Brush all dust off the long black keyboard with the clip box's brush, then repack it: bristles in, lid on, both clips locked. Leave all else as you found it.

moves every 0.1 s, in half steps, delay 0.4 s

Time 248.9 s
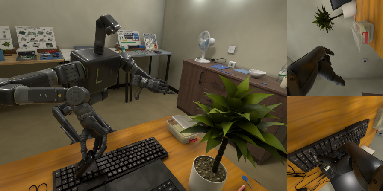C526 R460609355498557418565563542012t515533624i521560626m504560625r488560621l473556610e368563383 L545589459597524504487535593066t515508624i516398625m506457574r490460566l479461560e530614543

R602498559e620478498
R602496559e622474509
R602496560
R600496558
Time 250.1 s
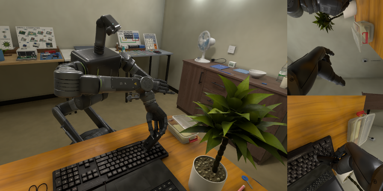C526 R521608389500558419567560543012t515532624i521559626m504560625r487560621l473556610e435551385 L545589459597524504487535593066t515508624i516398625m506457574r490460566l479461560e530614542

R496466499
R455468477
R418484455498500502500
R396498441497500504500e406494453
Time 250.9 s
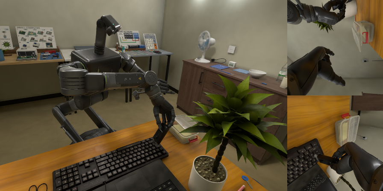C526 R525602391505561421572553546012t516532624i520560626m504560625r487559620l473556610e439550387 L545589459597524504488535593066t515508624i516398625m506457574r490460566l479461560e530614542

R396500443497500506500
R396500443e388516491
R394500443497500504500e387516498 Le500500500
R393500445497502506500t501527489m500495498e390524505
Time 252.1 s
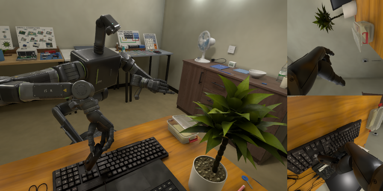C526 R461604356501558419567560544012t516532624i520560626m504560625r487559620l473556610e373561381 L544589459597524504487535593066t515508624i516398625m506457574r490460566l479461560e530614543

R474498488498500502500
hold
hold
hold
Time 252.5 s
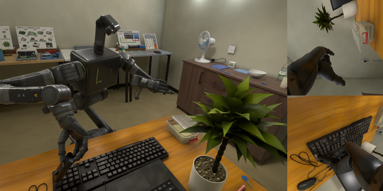C526 R441604345499557418566562543012t516532624i520560626m504560625r487559620l473556610e355568390 L544589459597524504488535593066t515508624i516398625m506457574r490460566l479461560e530614543

R503512496502500500500
R513526496504500501500
R546522515
R581508541t500526489i500481492
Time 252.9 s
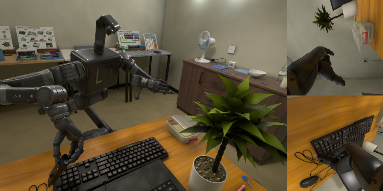C526 R440604344499557418565563542012t516532624i520560626m504560625r487559620l473556610e353569391 L545589459597524504487535593066t515508624i516398625m506457574r490460566l479461560e530614543

R602496559
R602498562e592464456
R600498560500500500500t501527489i498484493
R600496558
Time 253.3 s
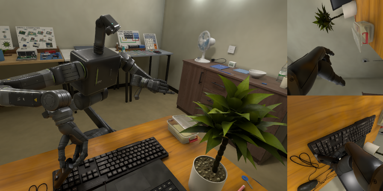C526 R445609345498558419565562543012t516532624i520559626m504560625r487559620l473556610e356568389 L544589459597524504488535593066t515508624i516398625m506457574r490460566l479461560e530614543

R600498558
R602498559
R600496558e613474491
R600496558e615474502 Le500500500
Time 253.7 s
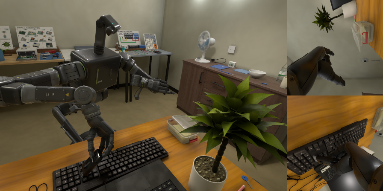C526 R466609357498558418565563543012t515532624i523558626m504560625r487560621l473556610e374561381 L544589459597524504487535593066t515508624i516398625m506457574r490460566l479461560e530614543

R600496558e612480507
R600496558e613486516
R600500560e616490524
R602496559e610492531
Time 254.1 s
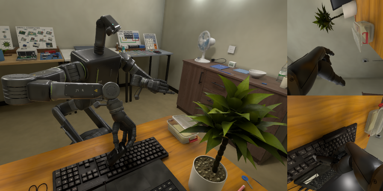C526 R486609368498558419565563543012t515532624i523559625m504560625r487560621l473556610e397555377 L544589459597524504488535593066t515508624i516398625m506457574r490460566l479461560e530614542

R602496559503498496500e606496537
R600494558505498491500
R598490558509500483500t503527489r501495498
R593486555510500477500
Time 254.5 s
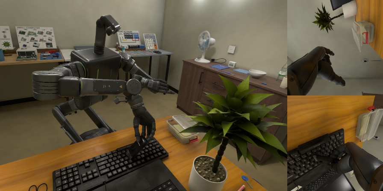C526 R507609379498558419565563543012t515532624i523559625m504560625r487560621l473556610e420552380 L544589459597524504487535593066t515508624i516398625m506457574r490460566l479461560e530614542

R574490544509500483500
R550492530
R524478514
R498464502e496482501
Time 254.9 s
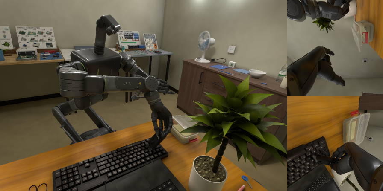C526 R527608390502561421569557545012t515532624i523559625m504560625r487560621l473556610e439552387 L545589459597524504487535593066t515508624i516398625m506457574r490460566l479461560e530614542

R452470480498498500500e457480477
R413486462498498502500e424488458
R388498452497500504500e404496451
R384500451e394502453
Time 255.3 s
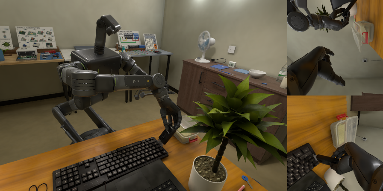C526 R536605396505564423572552547013t516532624i523559625m504560625r487560620l473556610e447553392 L545589459597524504487535593066t515508624i516398625m506457574r490460566l479461560e530614542

R386502454497500504500e395508461
R388500454497500506500e393508469
R386500454e388510476
R384500453499502506500
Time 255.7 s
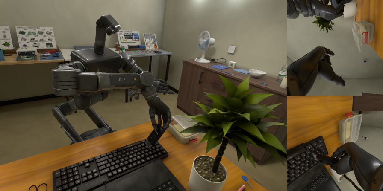C526 R520602388505562422571553547012t516532624i523559625m504560625r487560620l473556610e434550385 L544589459597524504488535593066t515508624i516398625m506457574r490460566l479461560e530614542

R388498454497502506500
R388500454
R388500454497500506500i497483493
R388500454
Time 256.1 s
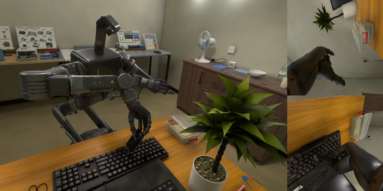C526 R500603380504561421569555546012t516532624i523559625m504560625r487560620l473556610e412551378 L544589459597524504488535593066t515508624i516398625m506457574r490460566l479461560e530614542

R388500454497500506500
R387500456
R389498456497502506500
R388498454497502506500
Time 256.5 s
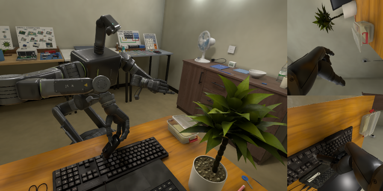C526 R475603369502560420568558545012t516532624i522559625m504560625r487559620l473556610e388556378 L544589459597524504488535593066t515508624i516398625m506457574r490460566l479461560e530614543

R388500454
R395500457497500504500e418542558
R433498475e454528537
R471498489e483514516
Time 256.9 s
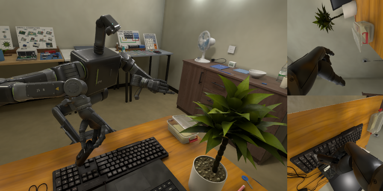C526 R452604360500559419566561544012t516532624i521559626m504560625r488559620l473556610e365564384 L544589459597524504488535593066t515508624i516398625m506457574r490460566l479461560e530614543

Re500500502
hold
hold
hold
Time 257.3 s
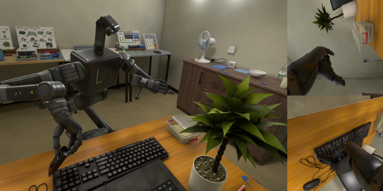C526 R435604353499558419565562544012t516532624i521559626m504560625r488559620l473556610e349572395 L544589459597524504488535593066t515508624i516398625m506457574r490460566l479461560e530614542

R499514504493498495500
R505528507485496490500
R538526528487496490500
R576508546
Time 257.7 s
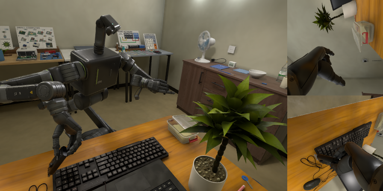C526 R435604353499558419565562544012t516532624i521559626m504560625r488559620l473556610e349572395 L544589459597524504487535593066t515508624i516398625m506457574r490460566l479461560e530614543

R602498559
R604498561
R602498560e611456440
R600498558e617454452
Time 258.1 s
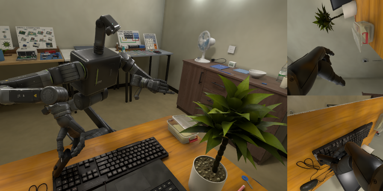C526 R439608355503552415567562540012t516532624i521559625m504560625r487559620l473556610e347572396 L544589459597524504488535593066t515508624i516398625m506457574r490460566l479461560e530614543

R600494558e626452461
R600498560e630460472
R602498559e632466482
R602498559
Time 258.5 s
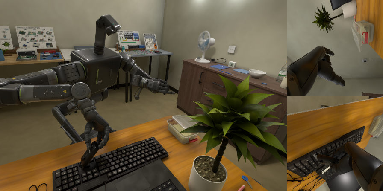C526 R461609367503552415567562540012t516532624i521559626m504560625r487559620l473556610e367564383 L545589459597524504487535593066t515508624i516398625m506457574r490460566l479461560e530614543

R600498558
R600496560
R600496560
R604498561e621490531
